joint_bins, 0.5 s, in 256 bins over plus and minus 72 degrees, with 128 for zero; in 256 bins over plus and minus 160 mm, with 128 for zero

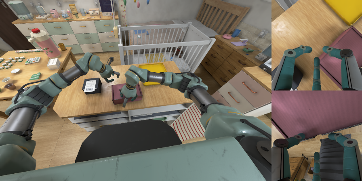R joints 64 21 -77 107 -142 102 11, 434 7 74, -1 25 -97, -79 -60 -15, 74, tips 0 -45 147, 39 22 147, -38 22 147. L joints 67 29 -70 90 -140 81 -70, 622 80 125, 36 -34 -87, -27 -93 26, 34, tips 0 27 145, 21 -12 144, -20 -12 144. Torso joints 416. Base. Camera 101 -10 623, 59 -9 -80, -14 -99 0

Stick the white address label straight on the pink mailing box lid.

132 140 135 133 141 117 101 69 128 135 127 121 125 127 135 124 126 88 160 162 168 124 111 192 77 128 132 130 135 124 131 121 124 131 128 128 128 128
